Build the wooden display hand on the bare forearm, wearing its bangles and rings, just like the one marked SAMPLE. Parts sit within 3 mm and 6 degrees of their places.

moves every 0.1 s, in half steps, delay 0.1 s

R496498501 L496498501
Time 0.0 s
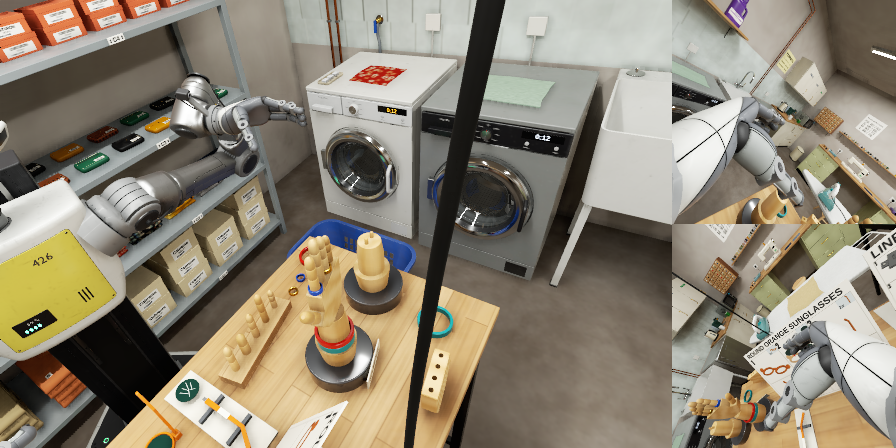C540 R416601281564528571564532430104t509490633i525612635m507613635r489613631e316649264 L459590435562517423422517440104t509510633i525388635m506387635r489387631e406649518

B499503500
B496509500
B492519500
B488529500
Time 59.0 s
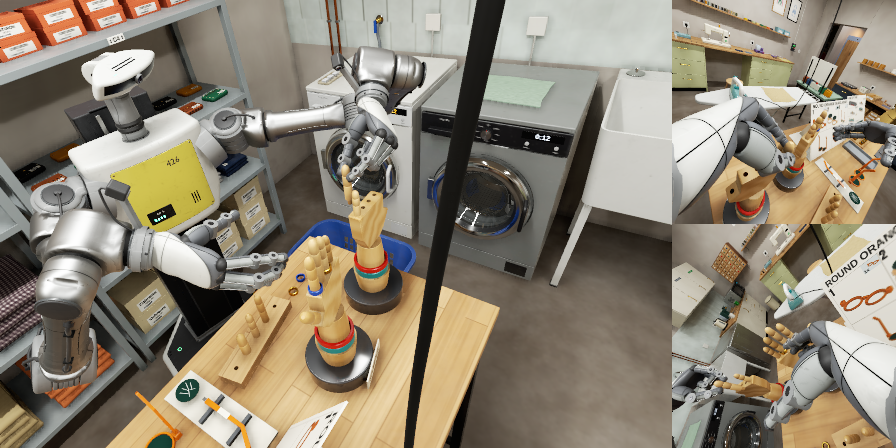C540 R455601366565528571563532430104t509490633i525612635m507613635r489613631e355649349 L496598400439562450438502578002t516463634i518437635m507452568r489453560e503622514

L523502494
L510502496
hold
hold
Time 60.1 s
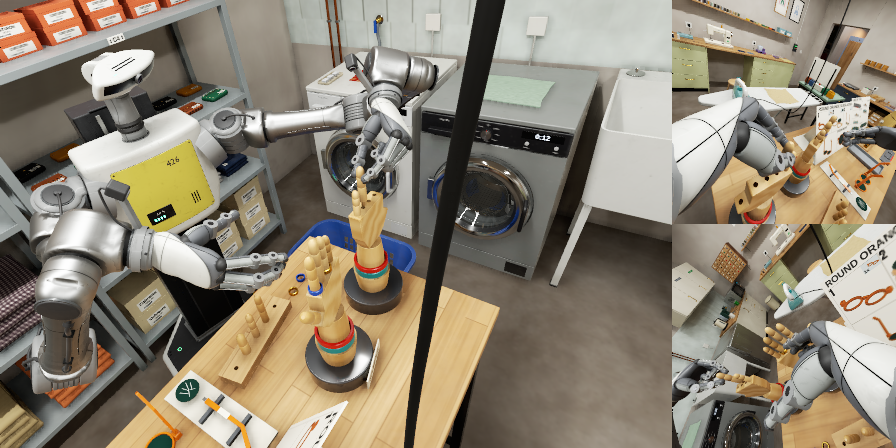C540 R455601366565528571563532430104t509490633i525612635m507613635r489613631e355649349 L500598399440562449437502578002t516463634i518437635m507452568r489453560e503622511

L496500499502500500500
L496504499504500501500
L494506499
L496508501
L496508501
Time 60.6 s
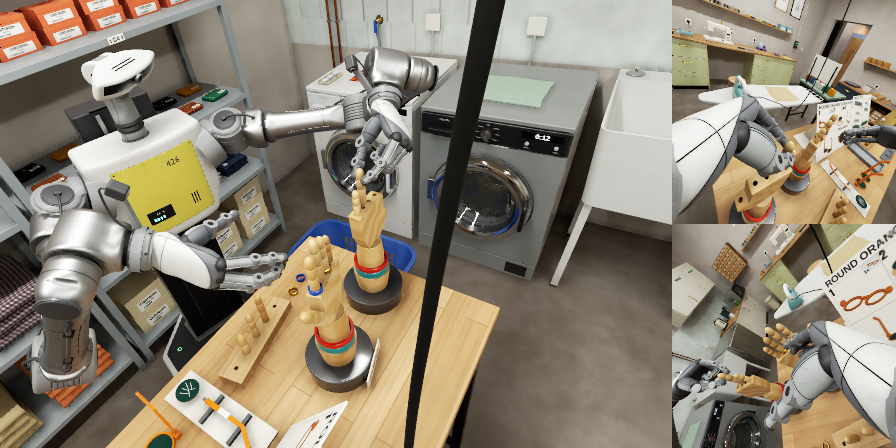C540 R455601366565528571563532430104t509490633i525612635m507613635r489613631e355649349 L500599398439562451437500578002t516463634i518437635m507452568r489453560e503622511

L496508501
L496508501
L498508500
L498508500
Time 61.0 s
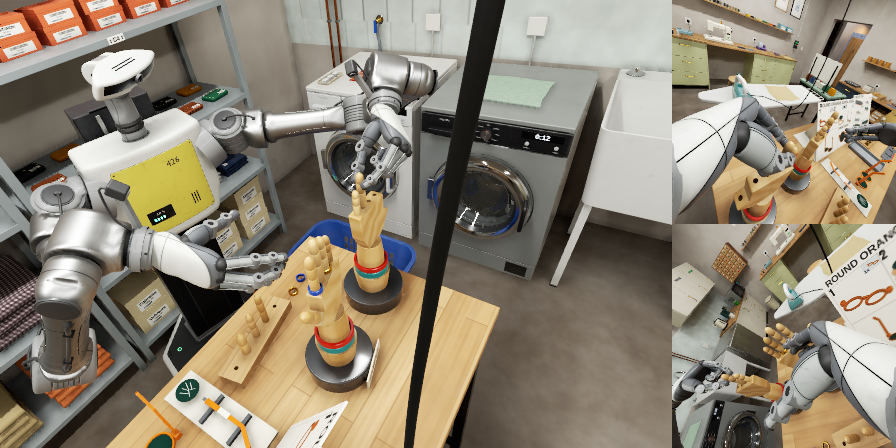C540 R455601366565528571563532430104t509490633i525612635m507613635r489613631e355649349 L500601398439562451437500578002t516463634i518437635m507452568r489453560e503623512

L496508501
L496506501
hold
hold
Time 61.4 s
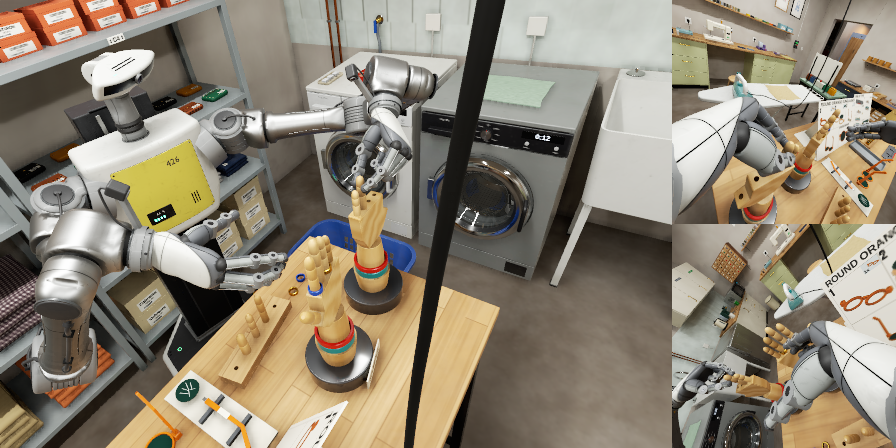C540 R455601366565528571563532430104t509490633i525612635m507613635r489613631e355649349 L500603399439562450437500578002t516462634i518437635m507452568r489453560e503624512

L498498500
hold
hold
hold
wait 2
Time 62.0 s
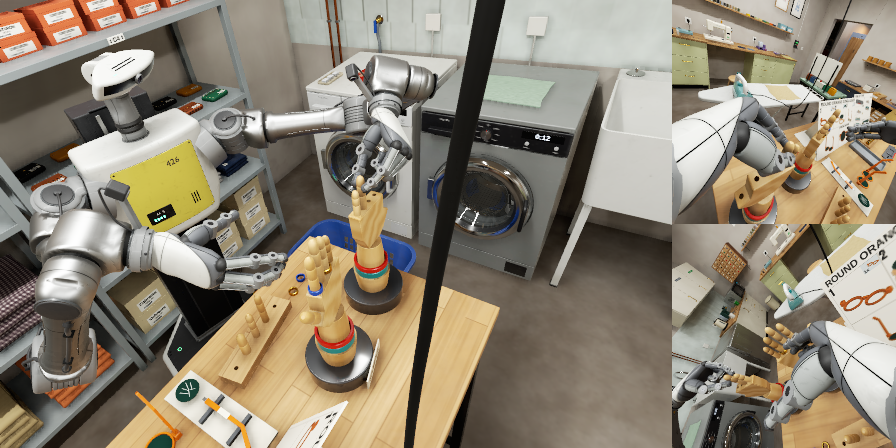C540 R455601366565528571563532430104t509490633i525612635m507613635r489613631e355649349 L500603399439562451437500578002t516462634i518436635m507452568r489453560e503624512

Lt502491498i501508498
L496496501t500501500i500501500
Li500499500
hold
Lt500500499i500499500
Lt500501500
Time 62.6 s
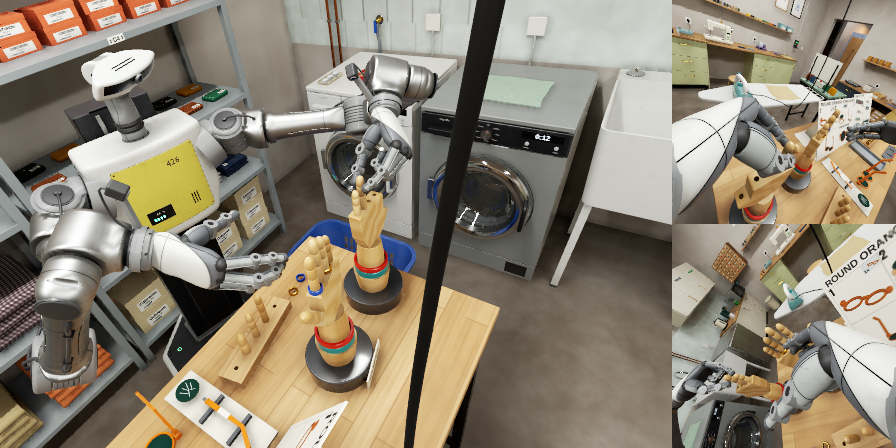C540 R455601366565528571563532430104t509490633i525612635m507613635r489613631e355649349 L500603399439562451437500578005t516464634i518434636m507452568r489453560e503624512

Lt499504500i499495500m500500501
Lt499505500m500500502r500502505
Li499495500
Lt499508502i499489502m500500502
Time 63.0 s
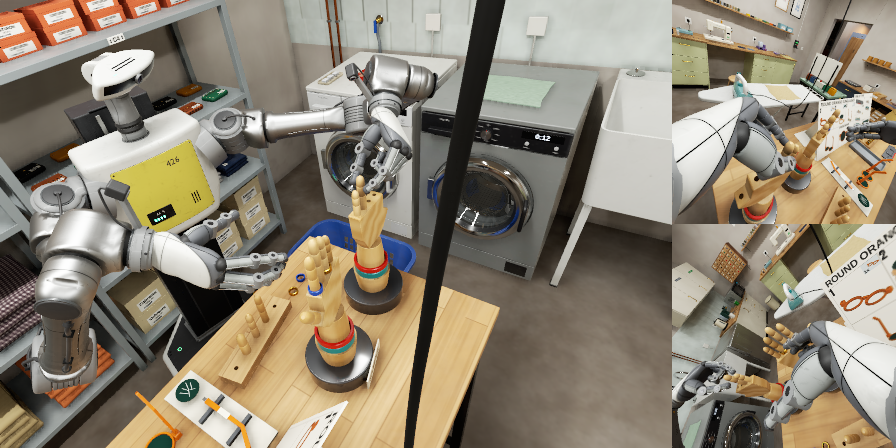C540 R455601366565528571563532430104t509490633i525612635m507613635r489613631e355649349 L500603399439562451437500578012t515469634i517430636m507452569r489454563e503624512

Lt497521503i499476502m500502504r500500503
Lt495532500i500466499m500501504r500501504
Lt495533497i500469496m500501508r500501505
Lm500500507r500501505
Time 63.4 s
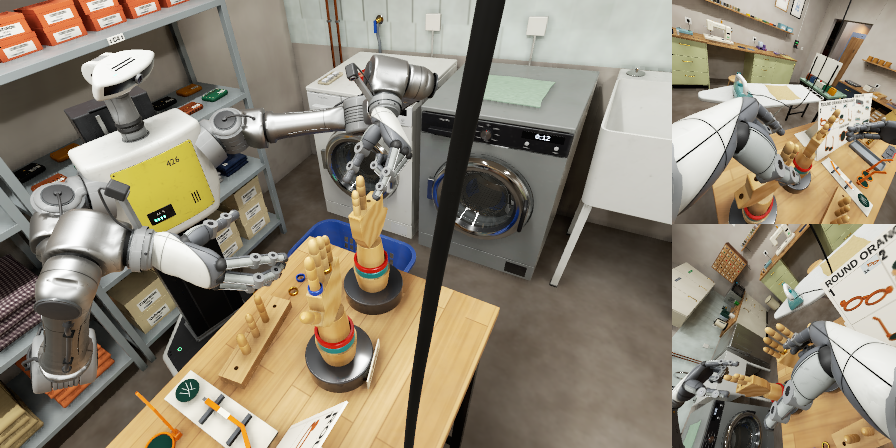C540 R455601366565528571563532430104t509490633i525612635m507613635r489613631e355649349 L500603399439562451437500578051t511494636i516400637m507453573r489455568e503624512

Lm500500506r500501503
hold
hold
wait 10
L494488501t501495501i500508502
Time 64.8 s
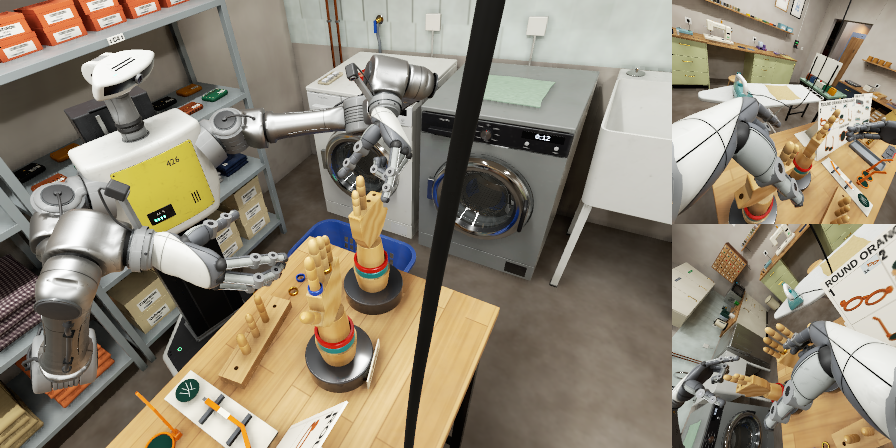C540 R455601366565528571563532430104t509490633i525612635m507613635r489613631e355649349 L500603399439562451437500578073t509510633i516388634m507453580r489457572e503624512

L490478502t501492501i500512502
L473472508t502489500i500514501
L454470516t502490500i500511499
L434472519502502498500t501490499i500510495
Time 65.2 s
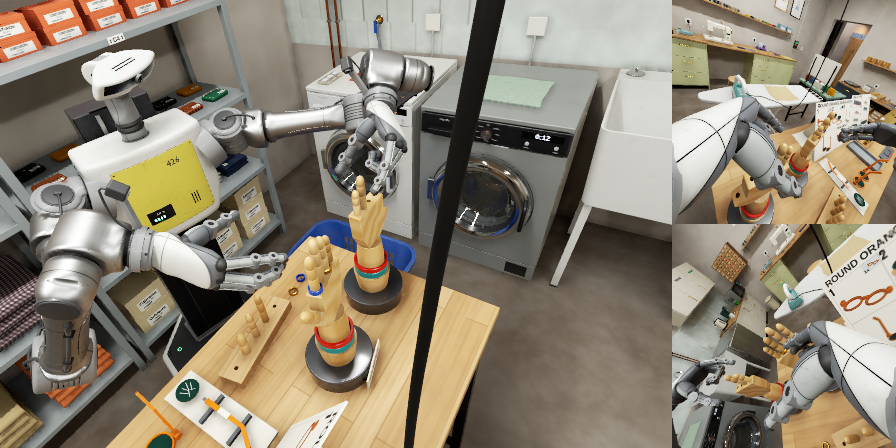C540 R455601366565528571563532430104t509490633i525612635m507613635r489613631e355649349 L497599400439562450437500578056t510500634i516402636m507453580r489457572e503622512

L424482520503504495500t502491496i500509493
L424504517505504495500t502490493i500510491
L429528512505504495500t503490490i501509492
L439558510505506495500t502490492i501510495
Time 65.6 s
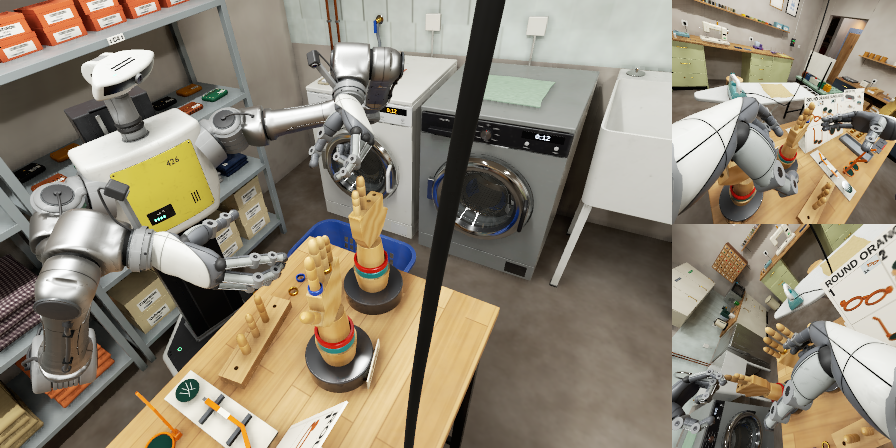C540 R455601366565528571564532430104t509490633i525612635m507613635r489613631e355649349 L482598403440565453438500579036t513487629i516415627m507453580r489457572e503619515

L449580508505506493500t502490495i500503498
L459594509505506493500t501492498i500503500
L467598509507506495500t499503503
L471602509505504495500t499502504i501506499m500500498r500500498
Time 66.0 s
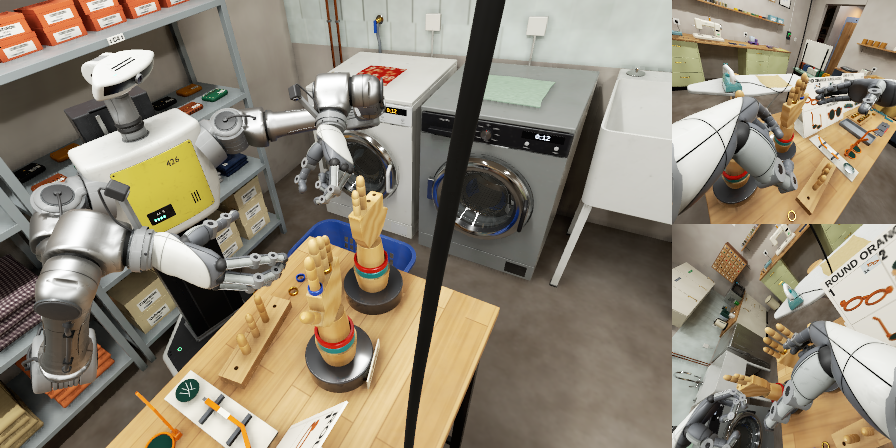C540 R455601366565528571563532430104t509490633i525612635m507613635r489613631e355649349 L472615405442570458441500581022t515476622i517422624m507453580r489457572e503624520

L475602508505504495500t499505499i500502500m500499500r500500499
L475602510503504495500t500498497m500500501r500500501
L475602510503502495500m500500501r500500501
L473604508503502495500t501496499
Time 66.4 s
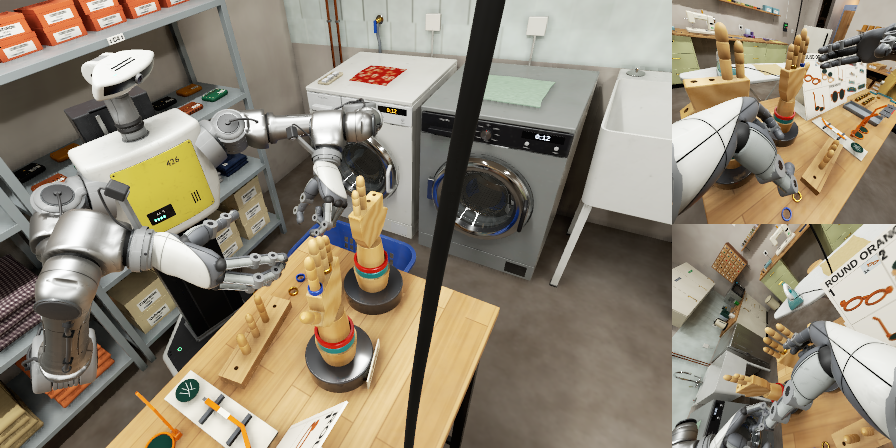C540 R455601366565528571563532430104t509490633i525612635m507613635r489613631e355649349 L467637407443573461443500582024t515479622i517424624m507453580r489457571e502633525

L471602507504502497500t500499500i500501500
L468600503504502497500t500495499i501506498m500500498r500500498
L467598499t500499500i500499500m499500500r499500500
L467588495502500498500t500498500i500501500m500500501r500500501
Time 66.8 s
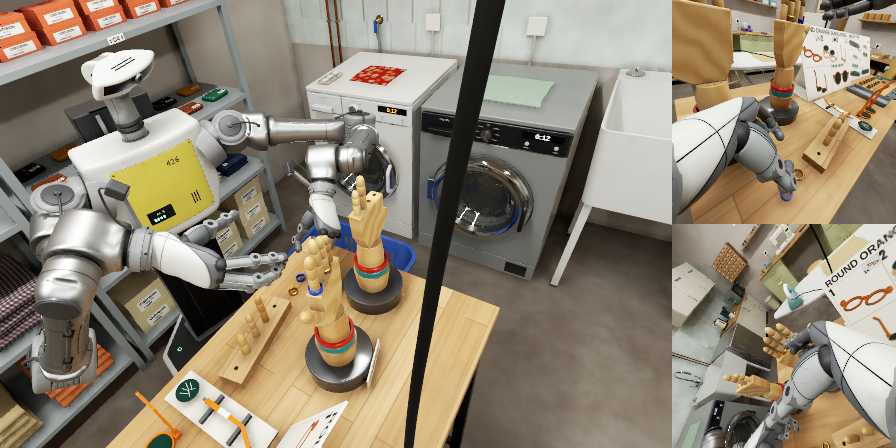C540 R455601366565528571563532430104t509490633i525612635m507613635r489613631e355649349 L462660408444575464444499583019t515476622i518427623m507453579r489457570e501643528

L468574493i499497501m500500501r500500501
L472552492t500499500
L481534493i500499500
L489514496
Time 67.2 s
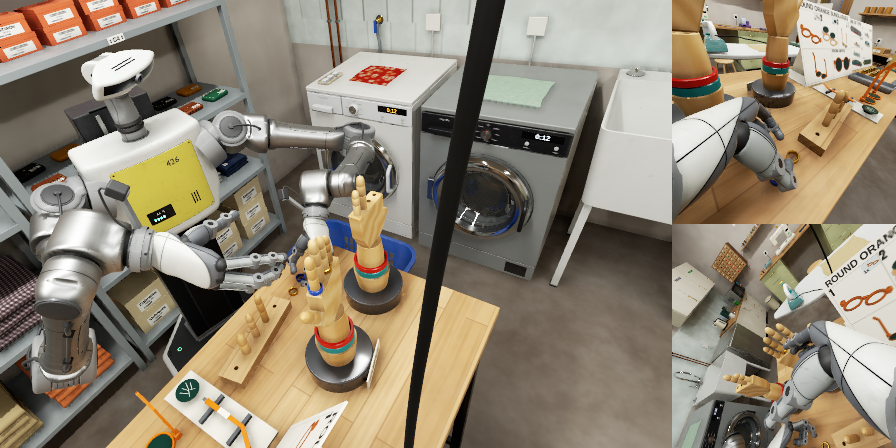C540 R455601366565528571563532430104t509490633i525612635m507613635r489613631e355649349 L456674407445575464444499583020t516475622i517425624m507453580r489457571e499651527

hold
L498498500
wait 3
L489514496500500498500
L482528491
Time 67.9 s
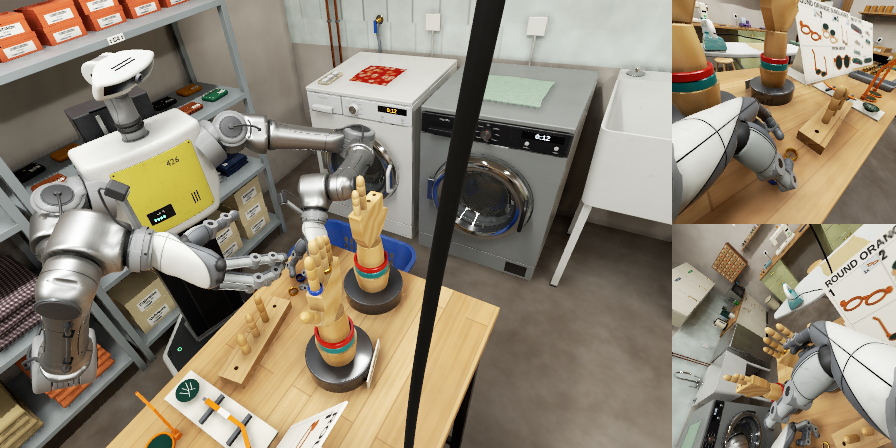C540 R455601366565528571563532430104t509490633i525612635m507613635r489613631e355649349 L456675406445575464444499583020t516475622i517424623m507453580r489457571e498653526

L482528491
L487518494
L491508497
hold
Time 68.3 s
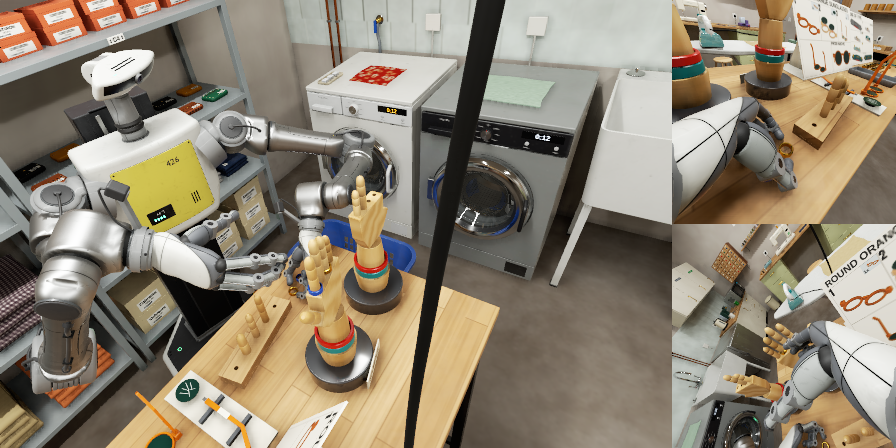C540 R455601366565528571563532430104t509490633i525612635m507613635r489613631e355649349 L453681404445576464444499583020t516475622i517424623m507453580r489457571e498657524

hold
Lt500499501i500501500
Lt501496500i501505500
Lt501492501i501508501
Li500504500
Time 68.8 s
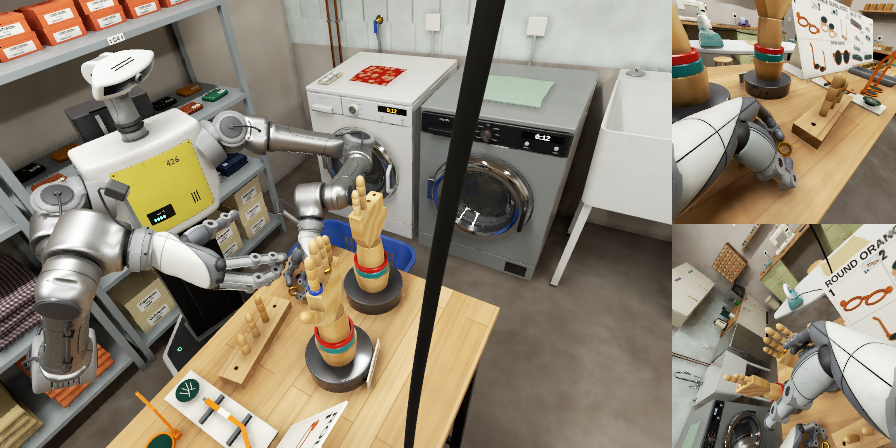C540 R455601366565528571563532430104t509490633i525612635m507613635r489613631e355649349 L452681404446576464444499583016t516472622i518427623m507453580r489457571e497657524

Lt500497500i500503499m500500499r500500499
Lt500495499i500506498m500500496r500500497
Lt500496499i501506498r500500497
Lt500497499i500503499m500500497r500500497
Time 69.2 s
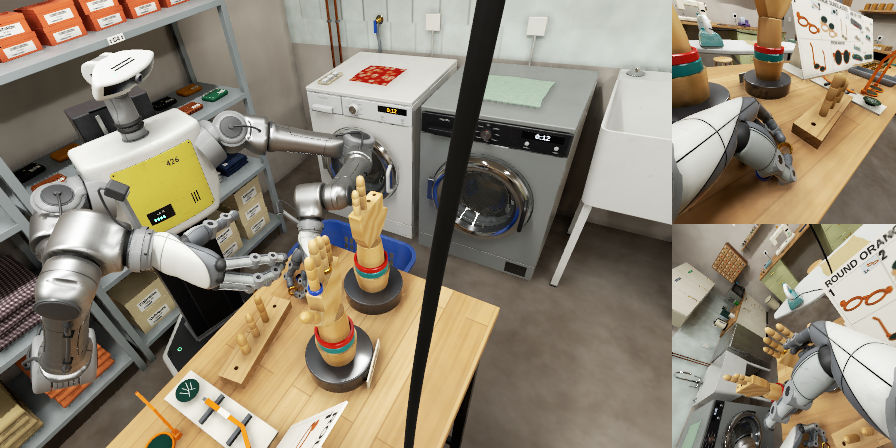C540 R455601366565528571563532430104t509490633i525612635m507613635r489613631e355649349 L452681404446576464444499583009t517467622i518432623m507453578r489457569e497657524

Lt500497499i500503499m500500497r500500497
Li500502499m500500497r500500497
Lr500499498
Lt500498500
hold
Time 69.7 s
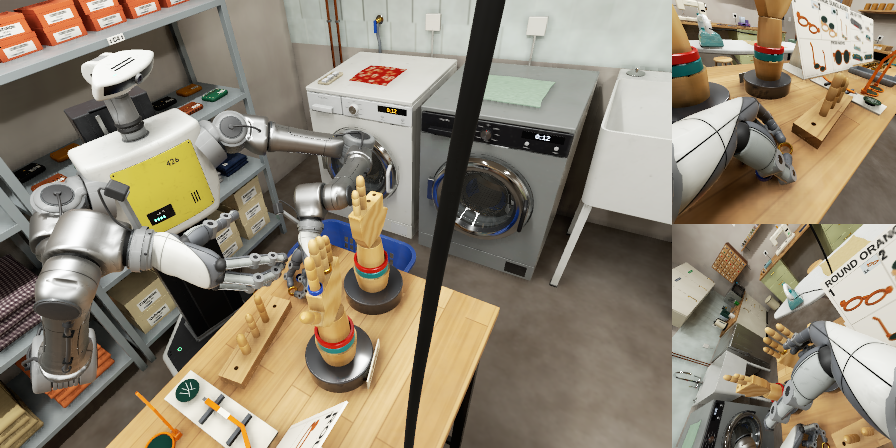C540 R455601366565528571563532430104t509490633i525612635m507613635r489613631e355649349 L452681404446576464444499583009t517467622i518432623m507453573r489456565e497657524

L500500500
hold
hold
L498494500
L498486500t500497499
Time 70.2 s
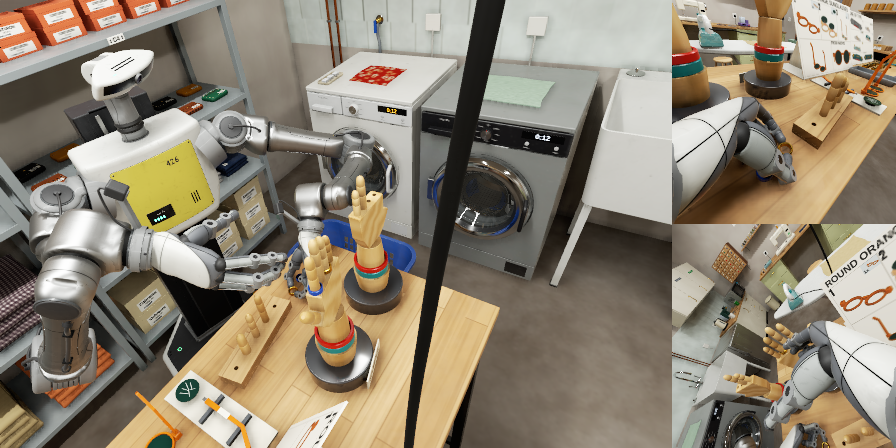C540 R455601366565528571563532430104t509490633i525612635m507613635r489613631e355649349 L453681404446576464444500583009t517467622i518432623m507453573r489456565e497657524

L498476500t500497499r500499499
L498468502t500497499i500502500
L500456500t500497500
L502444500t500497500r500500501
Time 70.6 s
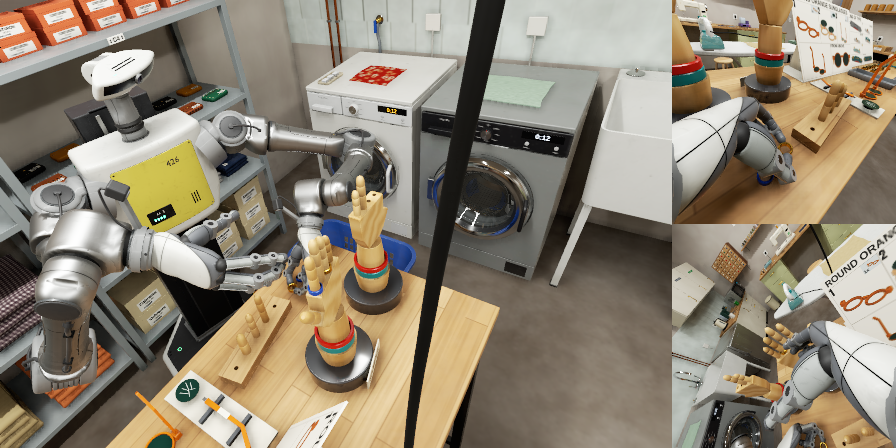C540 R455601366565528571563532430104t509490633i525612635m507613635r489613631e355649349 L453677404446576464444499583009t517467622i518432623m507453573r489455565e498655523

L508426497
L512408496t500497499i501504499
L516396497500498500500
L518392497500496500500
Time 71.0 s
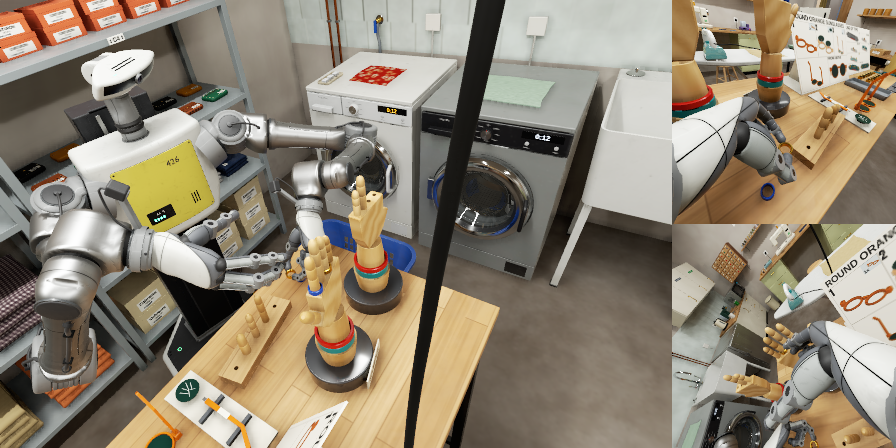C540 R455601366565528571563532430104t509490633i525612635m507613635r489613631e355649349 L455662404446576464444500583008t517467622i518431624m507453573r489455565e501646521

L520392497500496500500
L520392499500496500500t500496499i500504498r500500499
L520392501500494500500t500496499m500499499
L522392500500494500500t500497499
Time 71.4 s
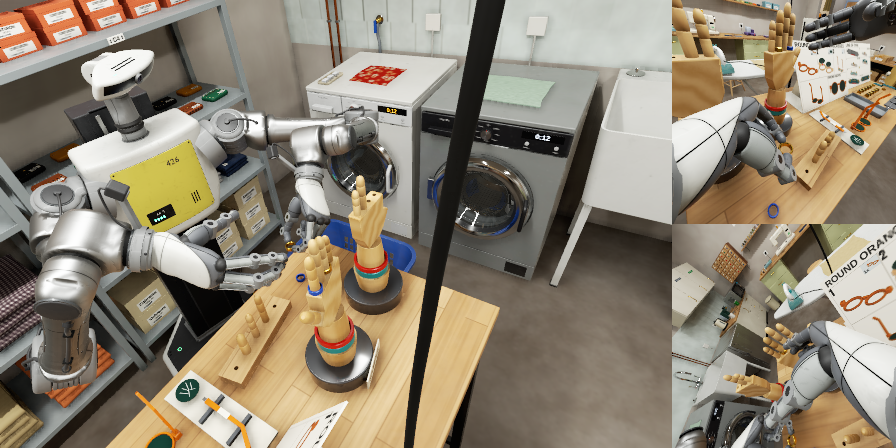C540 R455601366565528571563532430104t509490633i525612635m507613635r489613631e355649349 L459640403447576462441499581008t517467622i518432624m507453573r489455565e503634518

L526394500500494498500t500497499i501503499
L531396501500492498500t500497499m500500501
L538398500498492500500t500497499
L548404498498492500500
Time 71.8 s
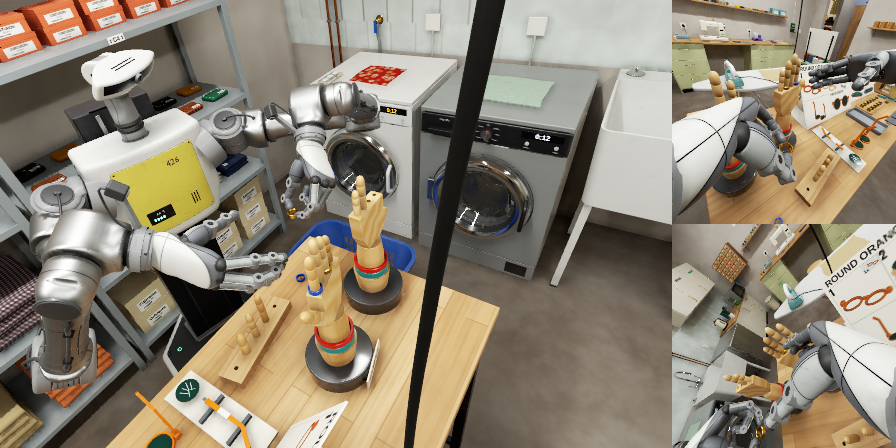C540 R455601366565528571563532430104t509490633i525612635m507613635r489613631e355649349 L466618403449576460437500578009t517467622i519432624m507452573r489455565e503622514

L564414494500492498500
L576428492500492498500
L583448486500494500500
L587468484500494500500
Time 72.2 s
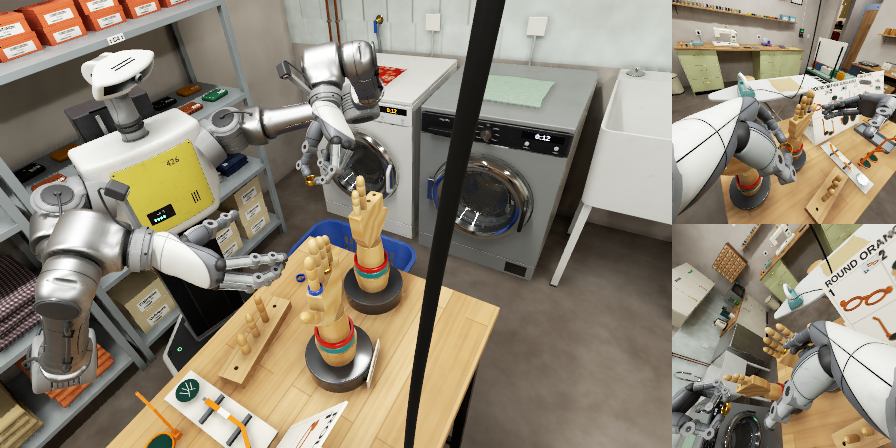C540 R455601366565528571563532430104t509490633i525612635m507613635r489613631e355649349 L479599402451576457433500574009t517467622i519432624m507452573r489455565e503613511

L577486485t500496499i500504499
L561498488t500495499m500500499
L541506491t500495499i500505499m500500498r500500499
L525508494500498498500t500495499i501505498m500500497r500500498
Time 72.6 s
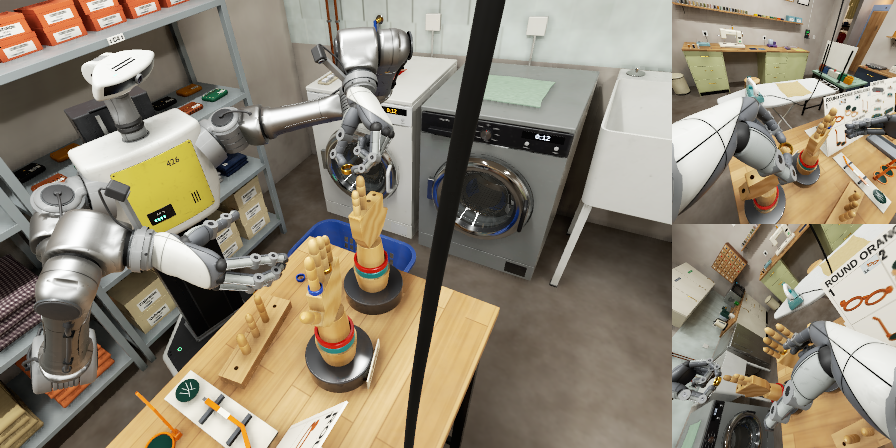C540 R455601366565528571563532430104t509490633i525612635m507613635r489613631e355649349 L496595398452576456432499573008t517467622i518432624m507452573r489455565e502612507

L510504496t500497499i501504498m500500499r500500499
Lt500497499i501503499
L496498501498498498500t500497499m500500502r500500501
Lt500497499r500500502
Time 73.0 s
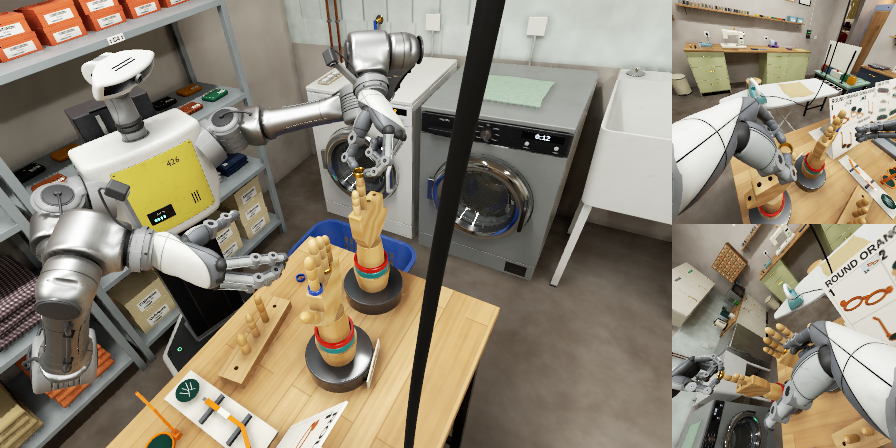C540 R455601366565528571563532430104t509490633i525612635m507613635r489613631e355649349 L499597397453576456431499573008t517467622i518432624m507452571r489455563e502612507

Lt500497499
L498500500502500500500
L498500500508500501500
L496500499514500500500
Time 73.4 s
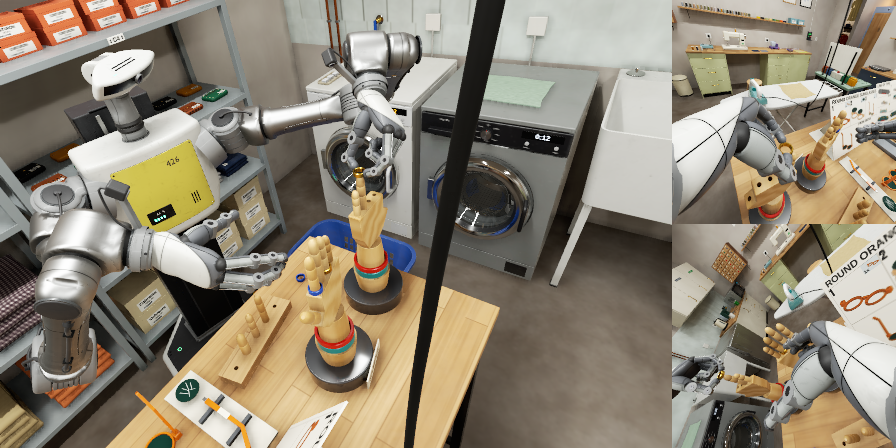C540 R455601366565528571563532430104t509490633i525612635m507613635r489613631e355649349 L499597397453576455431500572009t517467622i519432624m507452573r489455565e503612507

L496500499518500499500
L496500501518498499500
L496504501
L496510501504500499500
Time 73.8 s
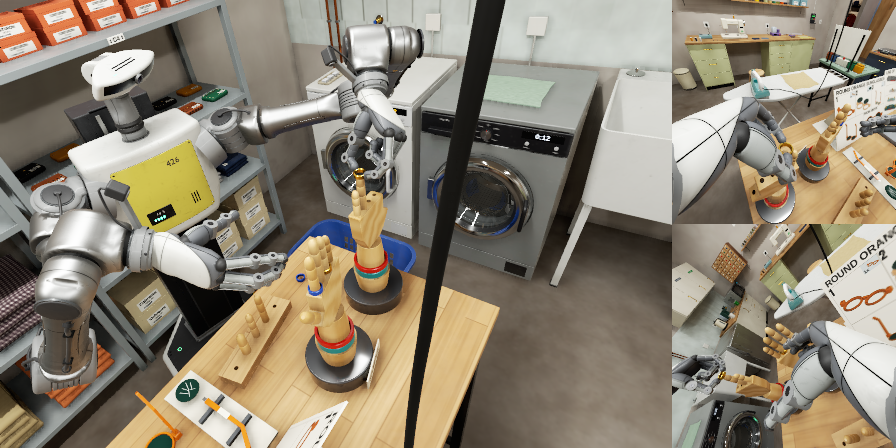C540 R455601366565528571563532430104t509490633i525612635m507613635r489613631e355649349 L500598398453581464430492571009t517467622i519432624m507452573r489455565e502608503

L498520502
L498526502
L496532501
L496536501
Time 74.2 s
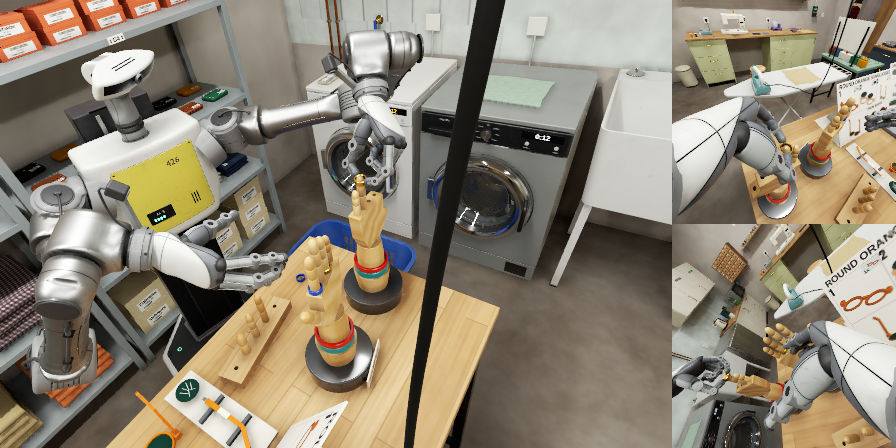C540 R455601366565528571563532430104t509490633i525612635m507613635r489613631e355649349 L499602398453581465430491571009t517467622i519432624m507452573r489455565e502610504

L496538501
L498538502
L498534500
L498532500
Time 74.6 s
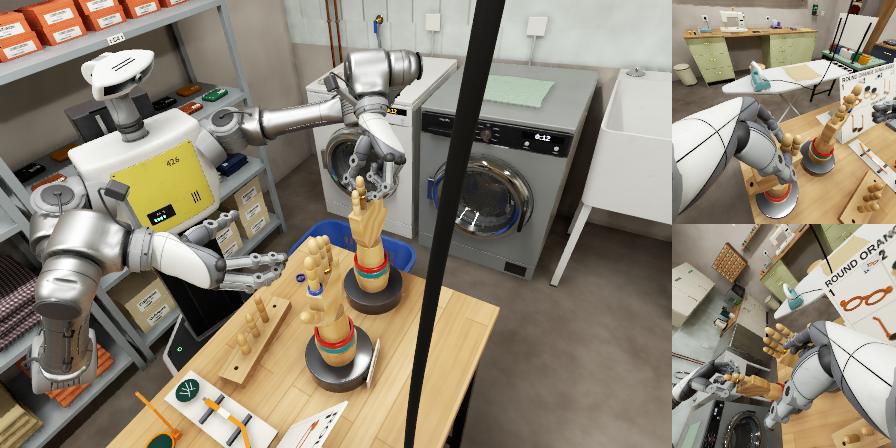C540 R455601366565528571563532430104t509490633i525612635m507613635r489613631e355649349 L499610398453581465430491571009t517467622i519432624m507452573r489455565e503614506

L496522501
L498514502
L498506502
hold
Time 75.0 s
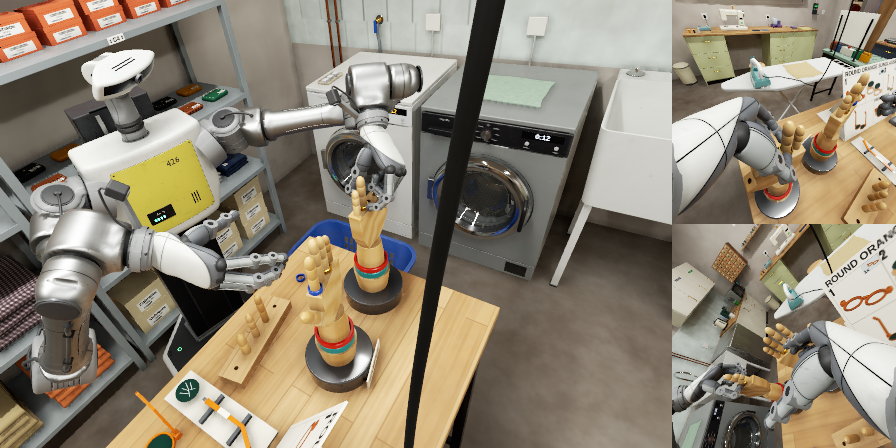C540 R455601366565528571563532430104t509490633i525612635m507613635r489613631e355649349 L499615398453581465430491571009t517467622i519432624m507452573r489455565e503617508

hold
L496498499t500498500i500503499
L496496501t500499500i500501500
L496496501t500501500i500499500
